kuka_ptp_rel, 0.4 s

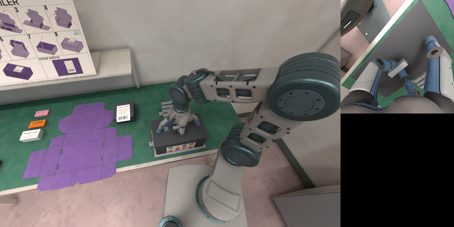R joints 21 -83 -6 134 0 52 44, 335 166 146, 0 0 -100, 95 30 0, 10, tips 0 -13 157, 98 0 155, 0 16 157, -98 0 156. Torso joints 581. Base. Head 6 56. Camera 11 171 741, 56 6 -83, 11 -99 0

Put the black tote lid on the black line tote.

PTP_REL {A1 -0.33, A2 -1.27, A3 0.08, A4 1.84, A5 1.28, A6 -2.46, A7 0.61}
GRIP(0.0)
